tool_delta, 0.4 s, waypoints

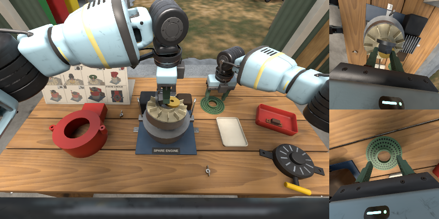R 238 495 457, 1 100 0, 100 -1 -2, 68. L 6 324 312, 0 100 0, 2 0 100, 34. Base. Head 0 52. Camera 545, 0 79 62, 100 0 0

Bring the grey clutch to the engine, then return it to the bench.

R500500500 L500499449500500499488 B500500500
